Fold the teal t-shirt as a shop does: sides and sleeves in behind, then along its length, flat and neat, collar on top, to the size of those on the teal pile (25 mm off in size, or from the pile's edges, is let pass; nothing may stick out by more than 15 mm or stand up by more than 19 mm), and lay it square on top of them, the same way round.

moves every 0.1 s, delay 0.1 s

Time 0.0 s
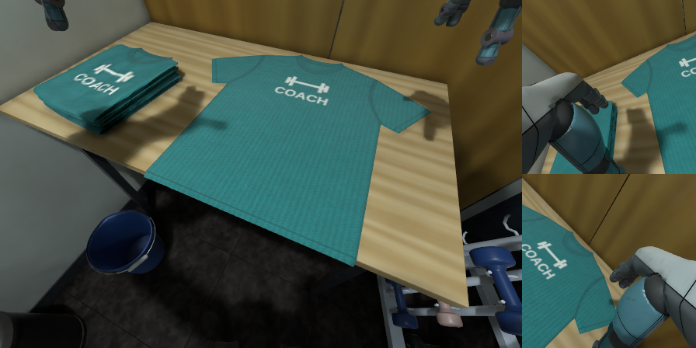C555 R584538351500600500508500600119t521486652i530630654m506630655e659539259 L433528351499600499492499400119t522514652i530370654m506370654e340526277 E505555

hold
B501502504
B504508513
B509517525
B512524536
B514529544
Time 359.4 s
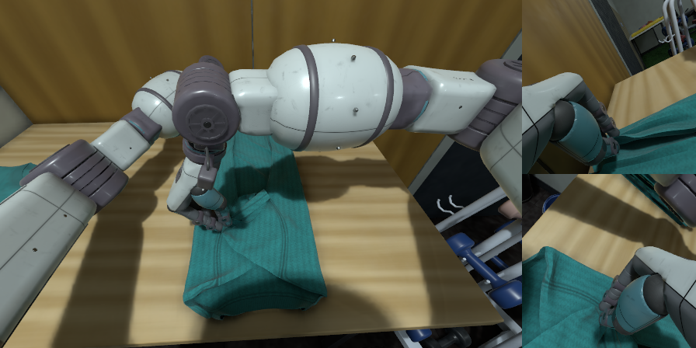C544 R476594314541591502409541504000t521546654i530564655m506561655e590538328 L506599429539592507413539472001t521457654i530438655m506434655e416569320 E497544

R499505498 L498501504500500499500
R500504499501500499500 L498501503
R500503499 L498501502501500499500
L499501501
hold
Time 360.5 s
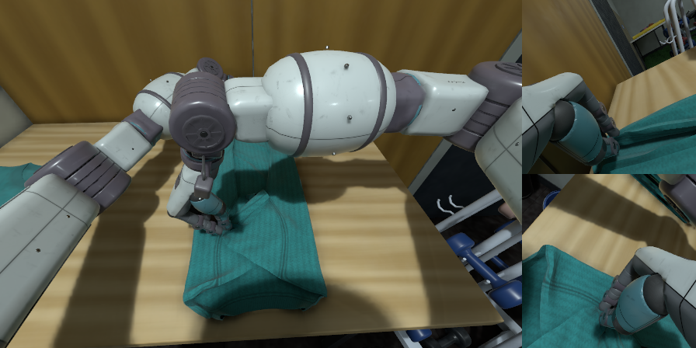C544 R476596314542591503409542505000t521546654i530564655m506561655e589539329 L506600430541591508413541472001t521457654i530438655m506434655e416571319 E497544

R500501500 L504501497
L502501498
R500501500 L501501499
hold
hold
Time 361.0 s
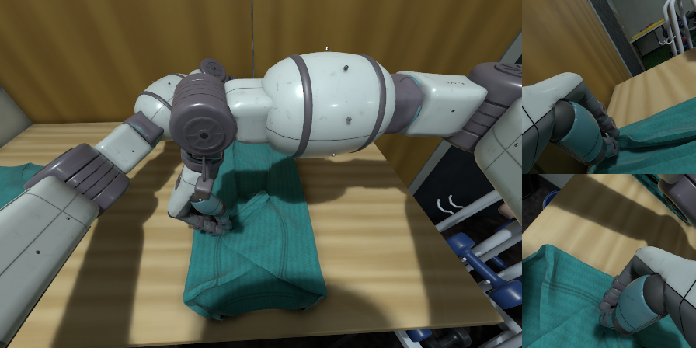C544 R476597314542591503409542505000t521546654i530564655m506561655e589539329 L508600428541591508413541472001t521457654i530438655m506434655e416571319 E497544

hold
Rt501517495i499488496m500496498 Li499510496m500505498
Rt501508497i500497499m500504500 Lt501492497i499501499m500498499
R499500500t500492499i500513501m500514500 L499500500t501506499i500485502m500486500
R499499500t500481499i500525500m500527500 L498500500t500517500i500475501m500476501
R499499500t500479500i500524500m500520500 L498499500t500519501i500477500m500481500
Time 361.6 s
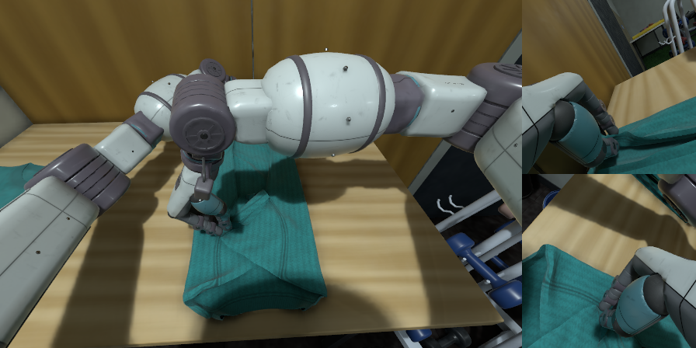C544 R476597314542591503409542505016t521539653i530575656m506575655e589539329 L507600428541591508413541472020t522463653i530424656m506421655e416571319 E497544

R499499500i500517499m500515500 L498499500i500484499m500489500
R499498500t500495500i500506499 L497499500t500504500i500494499
R499497500 L495499500
R499497500 L494499500
R499497500 L493499499
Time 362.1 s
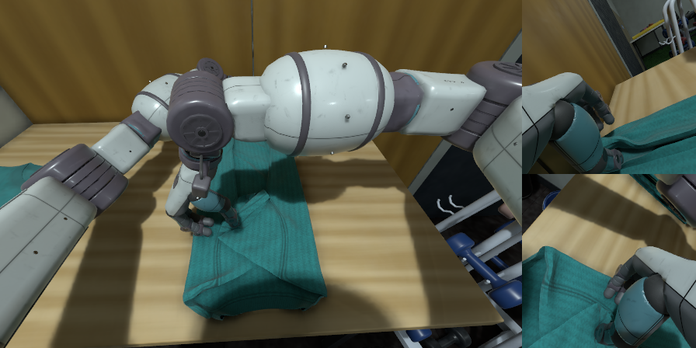C544 R476596314542591503409542505044t521525654i530590655m506590655e588538329 L505600428541591508413541472044t521474653i530410655m506410655e415571319 E497544

R499496500 L492498499
R498494500 L490497500
R498493500 L488496500
R499492500 L486496500
R500489500 L485494499e488496498
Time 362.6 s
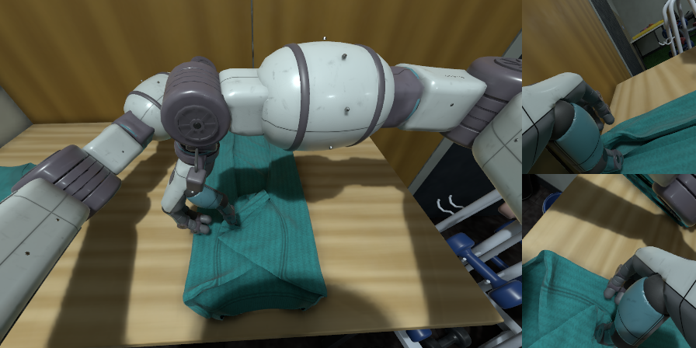C544 R475593314542591503409542504044t521525654i530590655m506590655e588537329 L500598428541591508413541472044t521474653i530410655m506410655e412571318 E497544

R501486501499501500500e502490500 L484491498
R508479505499502505500 L483487496499499503500
R515473510500503510500 L483485494498499505500
R520474512500503512500 L484483493499499506500
R522479513500503512500 L483484492499499507500
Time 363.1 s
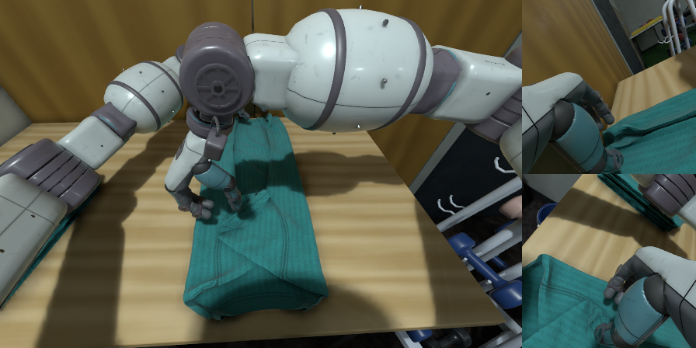C544 R480580317531595501405531508044t521525654i530590655m506590655e600534325 L490591426535593508411536470044t521474653i530410655m506410655e402566316 E497544

R521484514501504509500 L482485492498499507500
R520488514501504505500 L481485493498499506500
R521490515501504503500e525497485 L481487492499498505500e483486496
R522492516501505503500e525496485 L480487492499498505500e482485494
R522491516502505503500 L481487491499498505500
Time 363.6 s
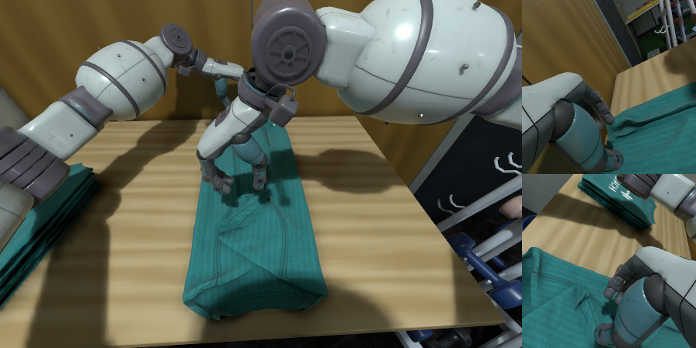C544 R491573325520598501403519516044t521525654i530590655m506590655e617535316 L479583421524597506409525466044t521474653i530410655m506410655e393558314 E497544

R523492516502504503500 L481488491500497504500
R523492517502504503500 L480489491500496504500
R523493518501505503500 L480489490499496503500
R524493518501505503500 L480489490499496503500
R525494518502504503500 L480490490500496504500
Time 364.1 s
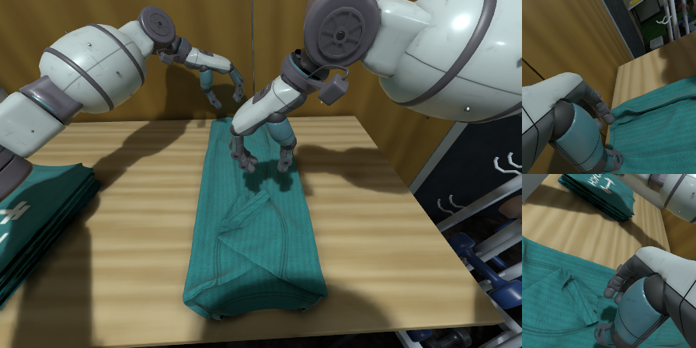C544 R503569335513599502404512525044t521525654i530590655m506590655e630536306 L468577416517598507410518460044t521474653i530410655m506410655e383554309 E497544

R526494518502504503500e522500481 L480490489500497504500e482489490
R526495519502504503500e521499480 L480489489499497503500e482488489
R527495520502505503500 L480489489499496503500
R528496521501505503500 L479491490500496504500
R528497522501504503500 L479492489500496504500
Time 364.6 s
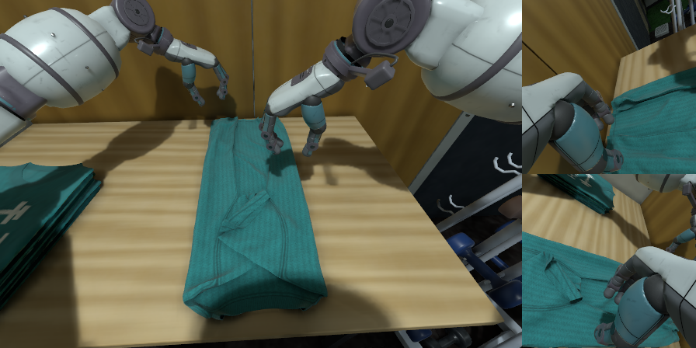C544 R518567346507600505406505533044t521525654i530590655m506590655e641537296 L456572410509599508412512453044t521474653i530410655m506410655e373549302 E497544

R528497522502504503500 L480491489499497503500
R530498522502505503500 L479492489499497503500
R531498522502505503500e515501481 L479493488500496504500
R531499523502504503500e514500482 L479493487500496504500
R529500522501504503500e511501485 L480494488499497503500
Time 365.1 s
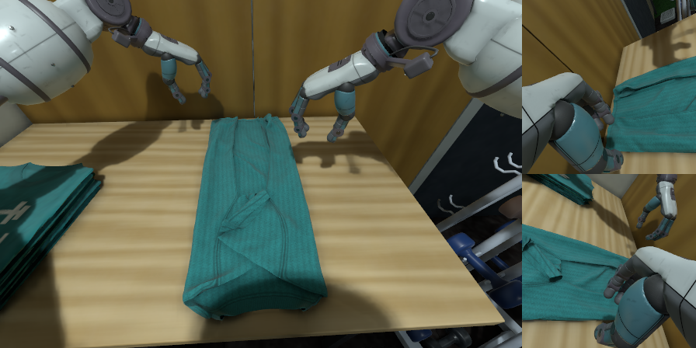C544 R534565358502600508409498540044t521525654i530590655m506590655e649539286 L444567404502600509415506447044t521474653i530410655m506410655e364545295 E497544

R518500515501503502500 L488496493499498502500
R506500506
L500501500
hold
hold
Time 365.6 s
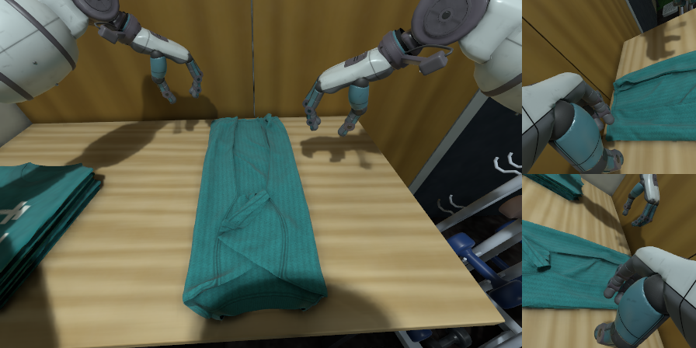C544 R538565362500600508410496543044t521525654i530590655m506590655e651539283 L441566402500600508416504446044t521474653i530410655m506410655e363544293 E497544

hold
hold
R499500499
hold
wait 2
R498500505500502500500t500503500 L501500501500498500500t500497500i500502500m500501500
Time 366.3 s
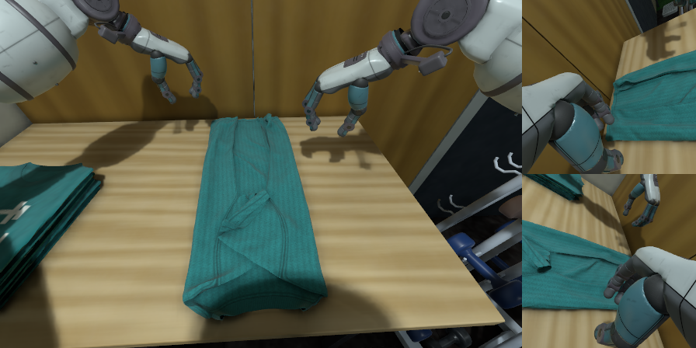C544 R538565362500600508410496543044t521525654i530590655m506590655e651539283 L441566402500600508416504446044t521474653i530410655m506410655e363544294 E497544

R496500511500504500500i500498500m500498500 L502501502500496500500t500493499i500504499m500502499
R493501515499505501500t500502500 L503503503500495500500t500497500i500501500m500501500
R492502517500506501500i500498500 L504504504500495499500t500501500m500501500
R491502519500507500500 L505504505500494499500i500499500e500497500
R491502521500509500500 L506504505500493499500
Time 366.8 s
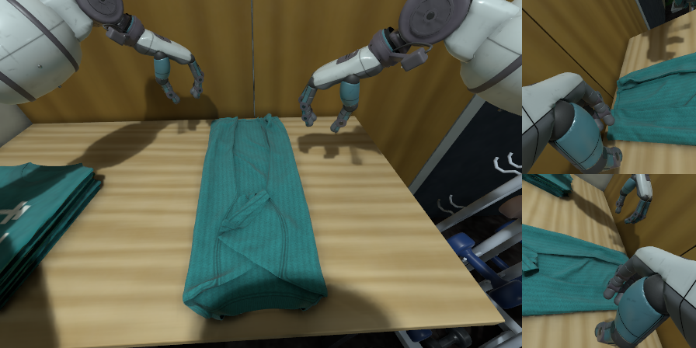C544 R535566368500600508414496550040t522528654i530588655m506588655e646539289 L443568403500600508421505439039t521471653i530412655m506411655e363544294 E497544

R489503523501510501500 L506504505500492499500
R489504525501510501500 L506506506500491499500
R488505527500510501500e486498516 L506507507500491500500
R488506528500511501500 L507508508500490500500
R488507528501511501500 L507508508500490499500
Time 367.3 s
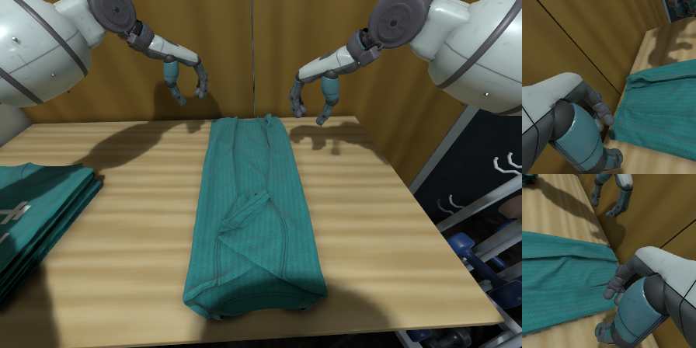C544 R529568382500600506425496566040t522528654i530588655m506588655e638539298 L446571407499600507432505427040t521472653i530412654m506412654e364544295 E497544

R487508528501512501500 L507508509500490499500
R487508529501512501500 L508510510500489499500
R488509530501512500500e480500518 L508511510500489499500
R488510530500512500500e480499517 L508511510500490499500
R488509529501512501500 L507510510500490500500
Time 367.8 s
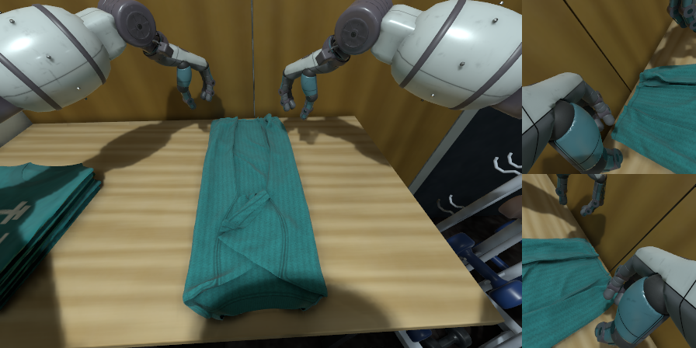C544 R522572398500600506441495581040t522528654i530588655m506588655e627540308 L450576412500600507448506415040t521472653i530412654m506412654e368545299 E497544

R488510528501511501500 L507510511500490500500
R489511527501509500500 L508512511500490499500
R489512527501508500500 L508513512500491499500
R489514526500508500500e479503514 L507512512500492500500
R490515524500508500500e480502512 L507512512500492500500e510500508
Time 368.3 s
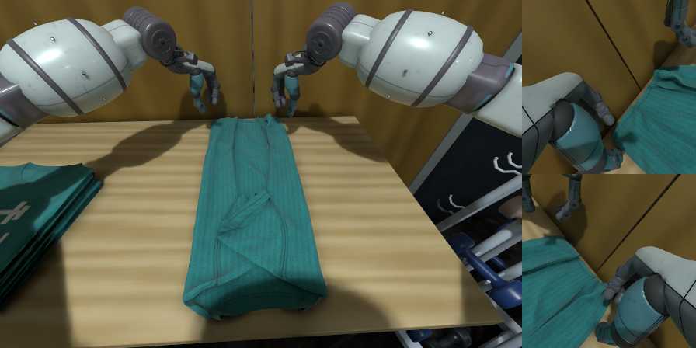C544 R516578413500600505457495590040t522528654i530588655m506588655e615543316 L454582418500600506464505407040t521472653i530412654m506412654e374548303 E497544

R491514522501507500500e481504511 L506512511500492500500
R492513521501506501500e483505509 L506511511500493500500
R493514519500506501500 L505512510500493500500
R493513517500505500500 L505511510500494500500
R494512514501505500500 L504510509500495500500
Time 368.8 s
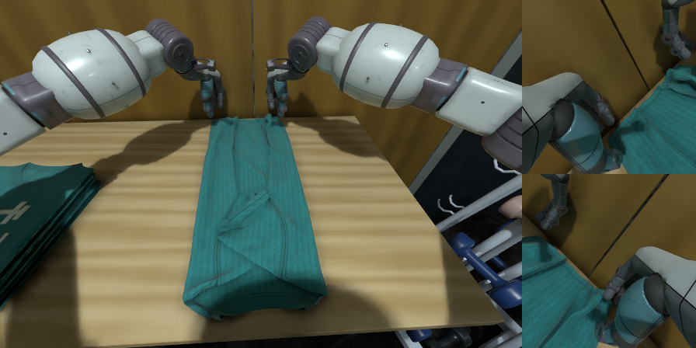C544 R511586424499600504469496595040t522528654i530588655m506588655e605545322 L457588424499600505478505403040t521472653i530412654m506412654e380549307 E497544

R495510512501504500500 L503508507501496500500
R497508509501503500500 L503506506501496500500
R497505506500502500500 L501506505
L500506504m500495500
hold
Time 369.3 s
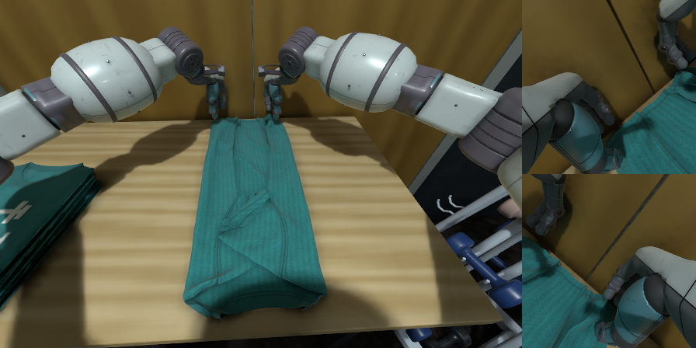C544 R509590430499600505474495597038t522528654i530588655m506586654e601547324 L459591427499600508484507402038t521472653i530412654m506416654e381550309 E497544

Rm500503500 Lm500493501
R501503502m500504500 L500505503m500492501
R502503501 L500505501496501500500m499492501
R502504499 L500506500494501499500m499492501
R502505498497500499500m499503501 L500507499494501499500m499493501
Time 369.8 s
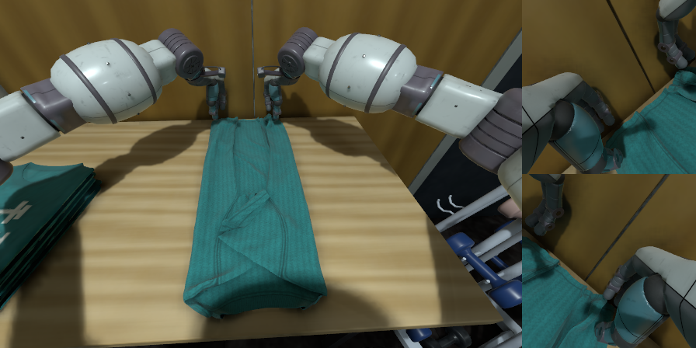C544 R509590429499600506474494596039t522528654i530588655m506588654e602547324 L459591426500600507484507402040t521472653i530412654m506412654e381550309 E497544

R502506498 L500508498494500500500m500494501
R500506498497500500500m500499500 L500508498494500500500
R500507499 L500508499
R500508499 L500509500m500499500
R500509499499500500500m500499500 L499511500498501500500m500501499
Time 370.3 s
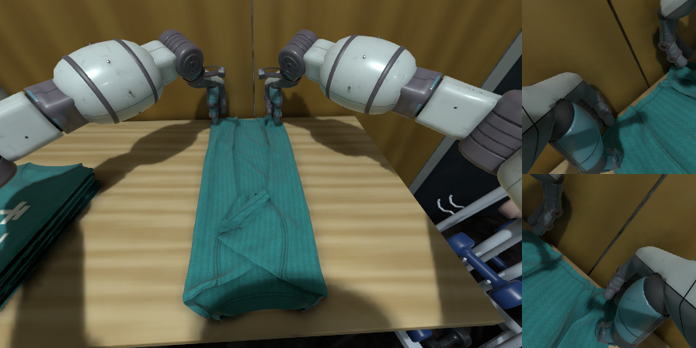C544 R510593427500600502474498597040t522528654i530588655m506589655e602548323 L459595425500600501484501401042t521472653i530412654m506407655e382551309 E497544

R500510500 L500510500498500500500
R500510501499500500500e500499500 L500510500498500500500m500502500
R501508500 L500509500m500502500
R501505500 L500507500m500502500
R500504499 L500503500t500499500m500501500
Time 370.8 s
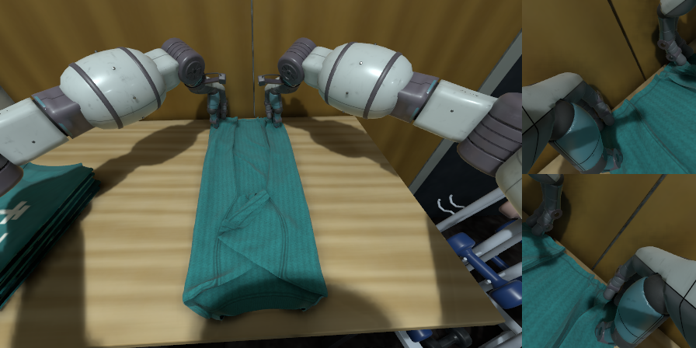C544 R510598427500600501474499597040t522528654i530588655m506588655e602549323 L459600424500600499484499401041t521472653i530412654m506410655e383553309 E497544

Lt501494499i500503499m500502499
Lt501489498i500506499m500503499
Lt501490498i500506499m500503499
Lt500494499
Lt500500501i500501500
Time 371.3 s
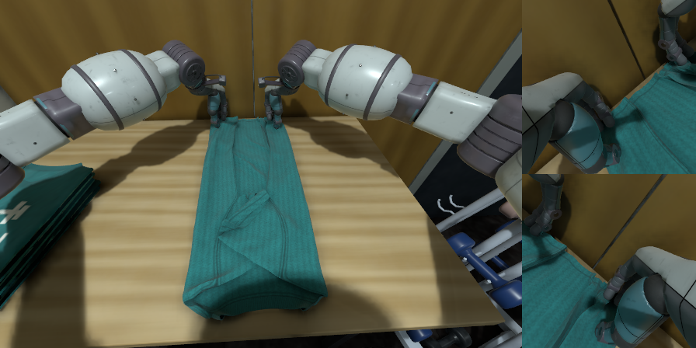C544 R510598427500600501474499597040t522528654i530588655m506588655e602549323 L459600424500600499484499401026t522462651i530418653m506413653e383554309 E497544

Lt499503501i500499501m500501501
hold
Lt500502501
Lt500502501m500501500
R500501500 L500501500
R500502500 L500502500
R500503500 L500503500
R500503501 L500503500
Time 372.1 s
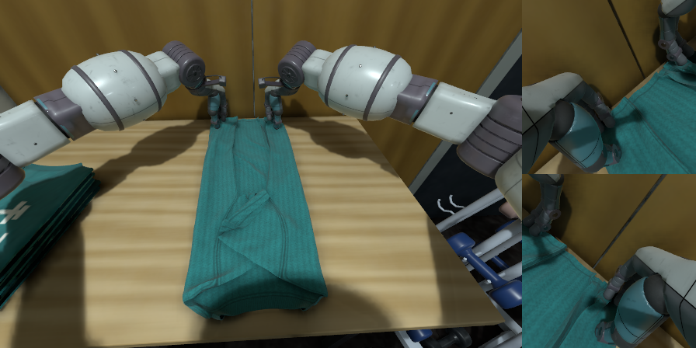C544 R510599427500600501474499597040t522528654i530588655m506588655e602549323 L459601424500600499484499401029t522466653i530417654m506415654e383554309 E497544

R500503501 L500503500
R500503500 L500503500t500501500
R500503500 L500503500
R500503500 L500503500
R500503500 L500503500
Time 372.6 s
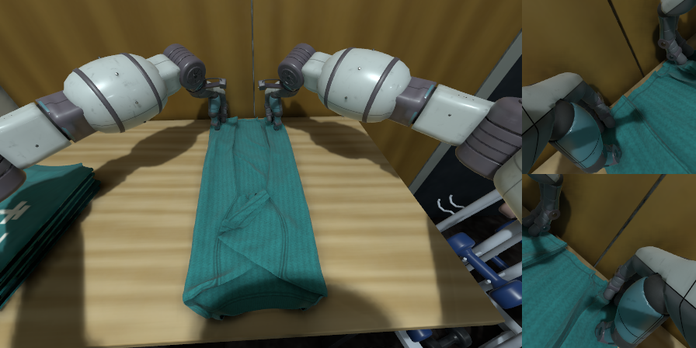C544 R510600427500600501475499597039t522528654i530588655m506588655e602550323 L459602424500600499484499401030t521467653i530417654m506415654e383555309 E497544

R500503500 L500504500
L500504500
L500504500
hold
Rt500500499
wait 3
R500504500
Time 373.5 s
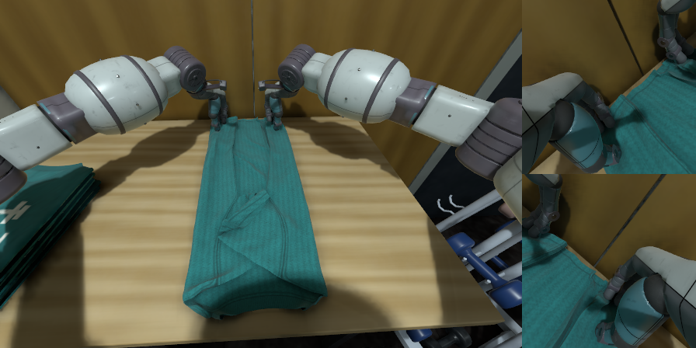C544 R510600427500600501475499597040t522528653i530588655m506588655e602550323 L459603424500600499484499401029t521466653i530417654m506415654e383555309 E497544

L500504500
Rt499500501
hold
R499505501 L500505501
hold
R500504500
Rt501500500
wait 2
Rt500502500i500499500m500498500 Lt500499500
Rt500506500i500496500m500495500 L500504500t501495499i500503500m500502500
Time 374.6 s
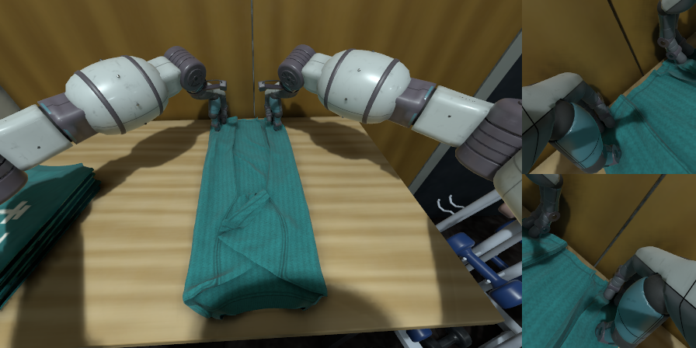C544 R510600427500600501475499597039t521528653i530588654m506588655e602551323 L459603425500600499484499401029t521466653i530417654m506415654e383555309 E497544

Rm500495500 Lt501491498i500506499m500503499
R500505501t500506500i500495500m500495500 Lt501489497i500507498m500504499
Rt500505500i500495500m500495500 Lt501491498i500506499
R500504500t500505500i500495500m500495500 L500504501m500502500
Rt500506500i500495500m500495500 Lm500502500
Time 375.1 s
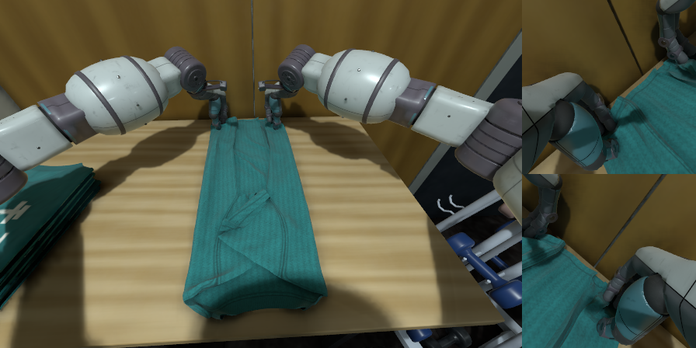C544 R510600427500600501475499597025t521536654i530583655m506580655e602550323 L459604424500600499484499401014t522456651i530424653m506419653e383556309 E497544

Rt500506500i500494500m500494500 L500504500t500496499i500503499m500503500
Rt500506500i500494500m500494500 Lt500495499
Rt500507500i500493500m500494500 Lm500502500
Rt500507499i500493499m500494499 L499504501i500502500m500502500
Rt500507499i500497499m500494499 Lt500497500
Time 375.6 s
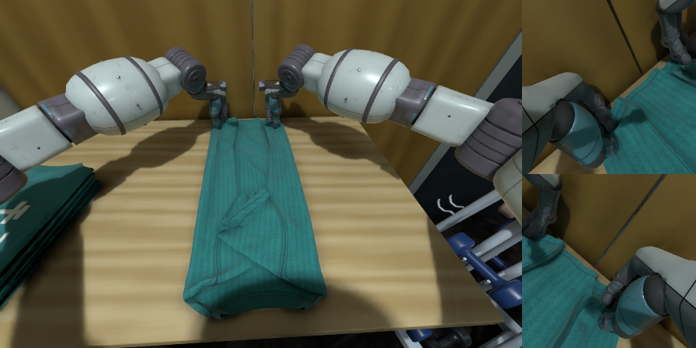C544 R510600427500600501475499597009t521544654i530576655m506571655e602550323 L459604424500600499484499401008t522453650i530427652m506422653e383556309 E497544

Rt500507499m500495500 Li500502500m500502500
Rm500495500 L500505500t500496499i500503500m500502500
Rt500505500m500495500 Lm500503500
Rt500505500m500494500 Lt500495499i500503499
Rt500507499 L499504501i500503499
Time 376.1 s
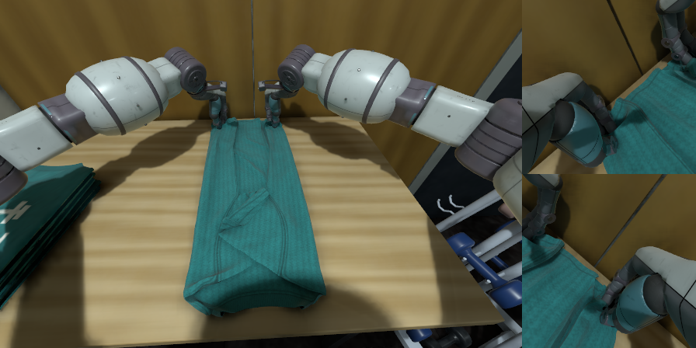C544 R510600427500600501474499597001t521549654i530576655m505565656e602550323 L459604424500600499484499401005t522452650i530429653m506424653e383556309 E497544

Rt501508497i500496499m501496498 Lm500502500
Rt501513496i500493499m501495497 L500505501t500496499m500503500
Rt502516494i500490497m501493496 Lt500496499i500504500
Lt500495499i500504499
Lm500502499
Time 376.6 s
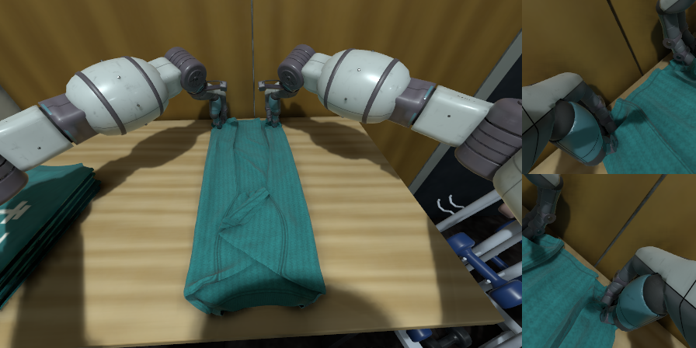C544 R510600427500600501474499597000t522551654i530572654m506565656e602550323 L459604424500600499484499401002t523451651i530430653m506426653e383556309 E497544

Rt501515495 Lt500494499i499504499m500503500
L499504500
hold
Lt500494498i500506498m500503499
Lt500493498
R500505501
L499505501
Li500507498m500502499
hold
R500504501
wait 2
R500505500
hold
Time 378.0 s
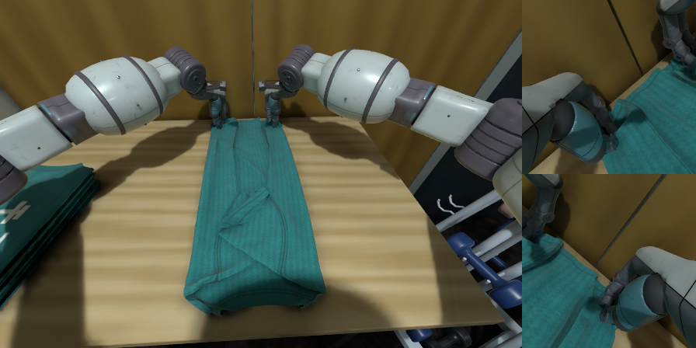C544 R510600427500600501474499597000t522551654i530572654m506565656e602551323 L459604424500600499484499401000t523450652i530430654m506430653e383556309 E497544

hold
R500504501
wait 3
R500502501 L500502500
R500500500 L500499500
R500496499 L500496499501500500500
R500493498 L500492498502500500500
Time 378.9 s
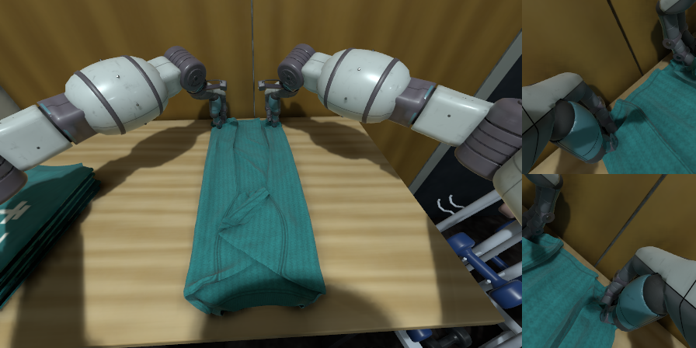C544 R510600427500600501474499597000t522551654i530572654m506565656e602550323 L459603424500600499484499401000t523450652i530430654m506430653e383555308 E497544

R500490497 L500489497502499501500
R500489497501499500500 L500488496502499501500t500493498
R501489496502499500500 L501489495502500500500
R500490494 L500489494m500501500
R500489492501500500500 L500489493501500500500i500507498
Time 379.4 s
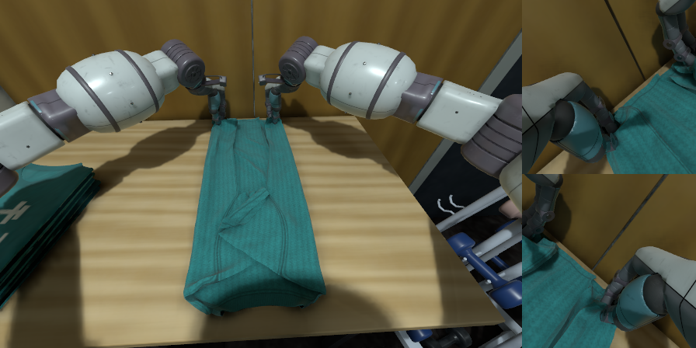C544 R510595425500600502474498596000t522552654i530572654m506565656e604548322 L459597422500600503485503401000t522449652i530430654m506430653e380554307 E497544

R500489491501500500500 L501489491501500500500
R501490491501500500500 L501490491501500500500t500492498m500502500
R501492491501500500500e507494497 L501490491501500500500i499508498
R501493491501500500500 L501492491501500500500t500492497
R501493491501500500500 L501494491t500491497i499509497m501502500e494496496
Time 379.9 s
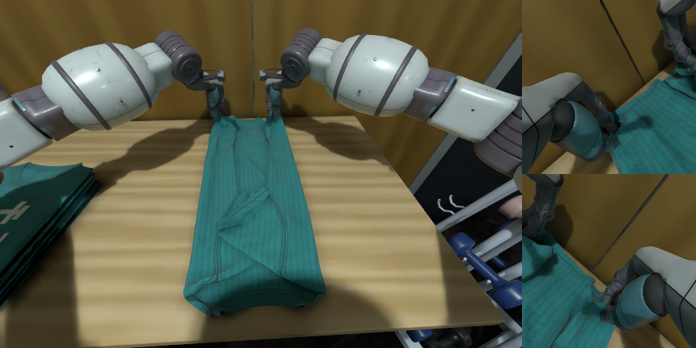C544 R510589420500600505474495596000t522552654i530572654m506565656e608546320 L460591417500600505485505401000t522449652i530430655m505432653e377552305 E497544

R501494493 L500496492i500509497e495496497
R500495494 L500496494501500500500e496496498
R500498497500500500500 Lm500502499
L501499499
hold
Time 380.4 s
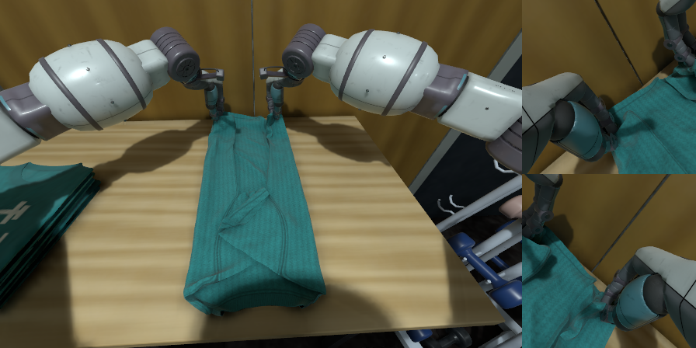C544 R511587417500600506474494596000t522552654i530572654m506565656e610545319 L460589414500600507485507401000t522450652i530430655m506432653e375551303 E497544

hold
hold
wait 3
R500497497502500500500 L500497498501500500500
R500494495503500500500 L500494496502500500500
R501492493503500500500 L500492493503500500500
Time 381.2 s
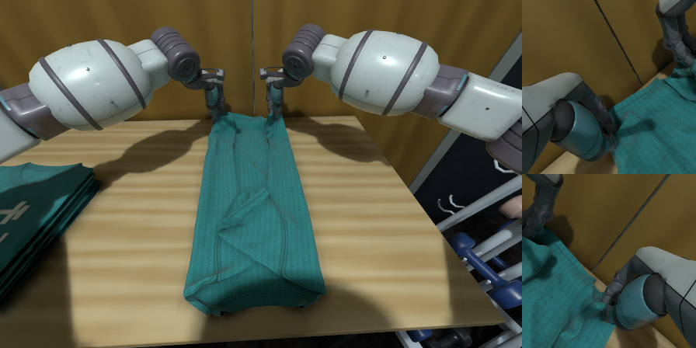C544 R511586416500600508474493596000t522552654i530572654m506565656e611545319 L460589414500600507485507401000t522450652i530430655m506433653e374551302 E497544

R501491492503500500500 L500491492503500501500
R501490492503500500500 L500491491503500501500
R501490491504500501500 L501489491504501500500
R501489489505500501500 L501489490504501500500
R501488488505500500500 L501488488505500500500
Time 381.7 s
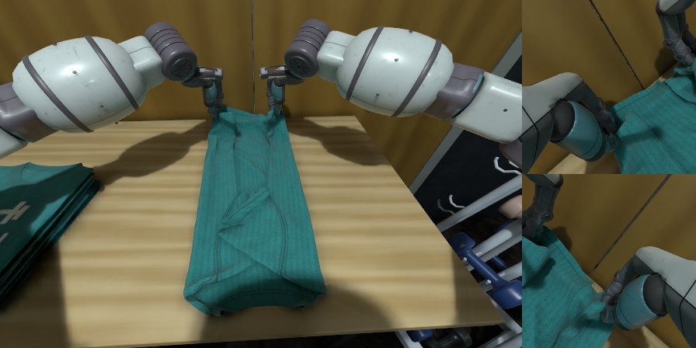C544 R511581413499599514474487596000t522552653i530572654m506565656e614544317 L460584410499599513484513402000t522450652i530430655m506433653e371550300 E497544

R501486488505500500500e510494494 L501487487505500500500
R500486487505500500500e510494494 L501486486505500500500
R501486486505500500500e511496493 L501485486506500500500
R501486485506500501500e512497492 L501486486506500501500
R501484484506500501500 L502485485506500501500
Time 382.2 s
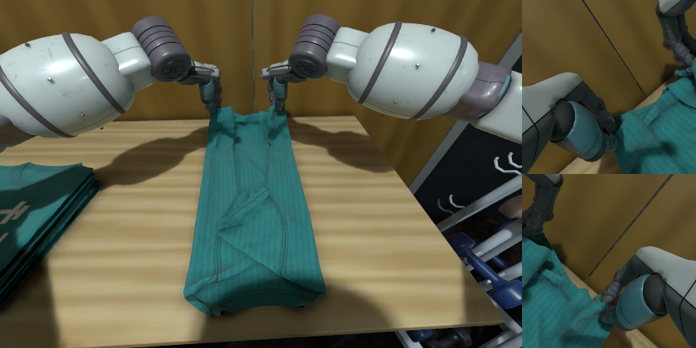C544 R512573405499597525474476594000t522552653i530572654m506565656e621542312 L461576403499597525484524404000t522450652i530430655m506433653e365549295 E497544

R502485484506500500500 L501485484506500500500
R501485484507500500500 L501485483506500500500e490495491
R501485483507500500500 L501485483506500501500
R502484483507500500500 L501485483507500501500
R501484483507500500500 L502485482507500500500
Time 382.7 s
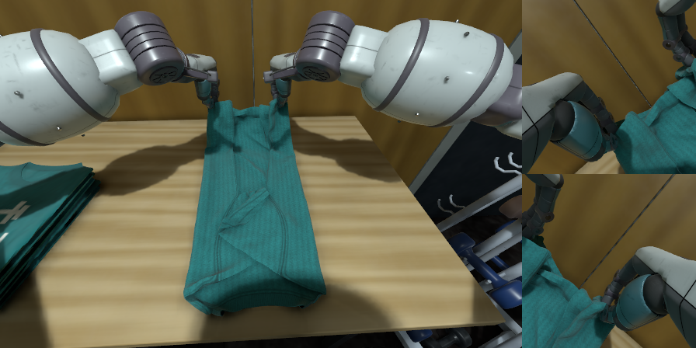C544 R512565397498593537474463589000t522552653i530572654m506565656e627541308 L461567395498593537484536408000t522449652i530430655m506433653e360547290 E497544

R501484482507500501500 L502485482507500500500
R502485482507500501500e509496492 L501485482507500500500
R502485482507500500500 L501485482507500501500
R502485482507500500500 L502485482507500501500
R501487482507500500500 L502487482507500500500
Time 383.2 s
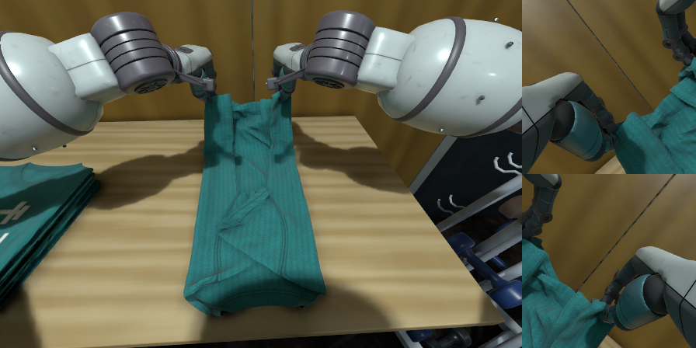C544 R513556388497587550475451583000t522552653i530572654m506565656e632540304 L462558385497587549483548414000t522449652i530430655m506433653e356547286 E497544

R501488482507500500500 L502488482507500500500e492497492
R501489482507500500500 L501489482506500501500
R502489482506500500500e507498494 L501490482506500501500
R502491483505500500500e505497495 L502491483506500500500
R501492484505500500500e504498496 L502492484505500500500
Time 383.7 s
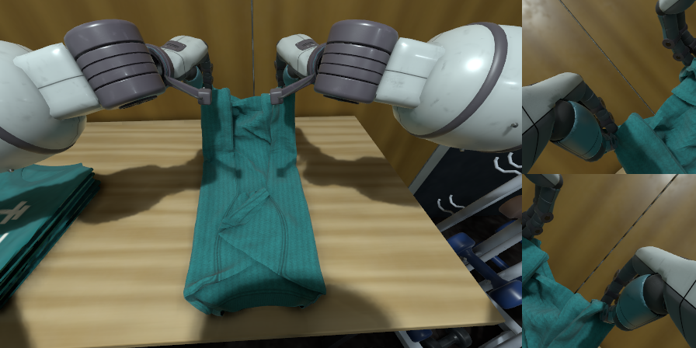C544 R514549378497579561475441576000t522552653i530572654m506565656e635540301 L463551376497580560483559421000t522449652i530430655m506433653e353547282 E497544

R501493484505500500500e504500496 L501493484504500501500
R502494484504501500500e503500497 L501494484504500501500
R501495485504500501500e503499496 L501495485504500500500
R501495486504500500500 L501496486504500500500
R501496487503500500500 L501496487503500500500
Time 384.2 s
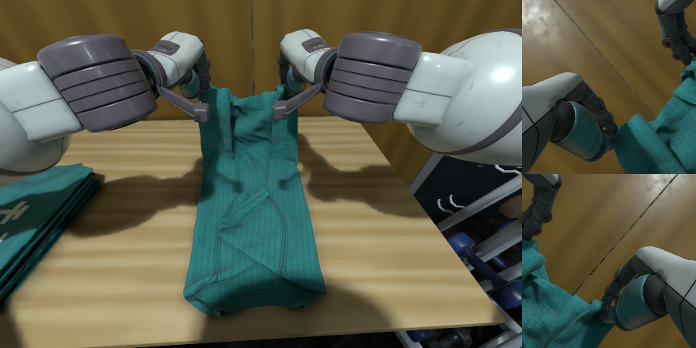C544 R515545370496574568476434571000t522552653i530573654m506565656e638540299 L464547367497574567483565426000t522449652i530430655m506433653e351547280 E497544

R500497489502500500500 L501497489503500500500
R501497491502500500500 L501498491
R501498492502500500500 L501499492502500500500
R501499495
hold
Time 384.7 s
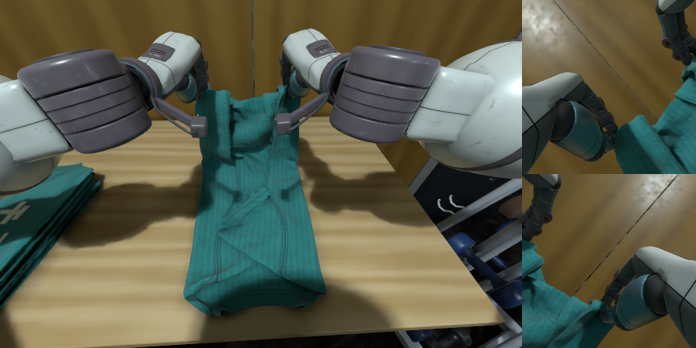C544 R515544365496571570476431568000t522552653i530573654m506565656e638541298 L465546362497571570482569430000t522449652i530430655m506433653e350548279 E497544

L500500500
hold
hold
hold
hold
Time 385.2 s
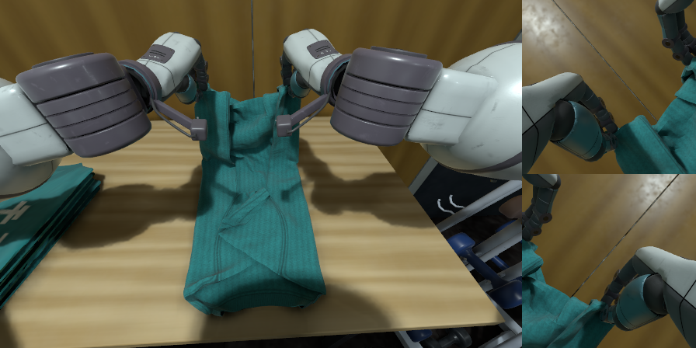C544 R515544364496571571476431568000t522552653i530573654m506565656e639541298 L465546362497571570482569430000t522449652i530430655m506433653e350548279 E497544

hold
R500500500501500500500
hold
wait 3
R500497500 L499497500
R500494500 L499494500
